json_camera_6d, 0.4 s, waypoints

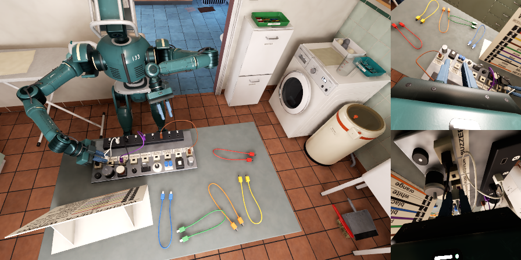R -449 140 922, 51 40 76, -16 -82 55, 17. L -133 -66 866, 28 93 25, -88 35 -31, 28. Base. Camera 968, 6 -57 -82
{"right": {"position": [-0.449, 0.140, 0.922], "rotation": [-0.842, 0.405, 0.357, -0.164, -0.822, 0.546], "gripper": 0.017}, "left": {"position": [-0.133, -0.066, 0.866], "rotation": [0.376, 0.133, -0.917, -0.885, 0.345, -0.313], "gripper": 0.028}, "base": [0.000, 0.000, 0.000]}

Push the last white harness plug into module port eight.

{"right": {"position": [-0.451, 0.147, 0.934], "rotation": [-0.842, 0.405, 0.357, -0.164, -0.822, 0.546], "gripper": 0.000}, "left": {"position": [-0.133, -0.066, 0.866], "rotation": [0.376, 0.133, -0.917, -0.885, 0.345, -0.313], "gripper": 0.028}, "base": [0.000, 0.000, 0.000]}
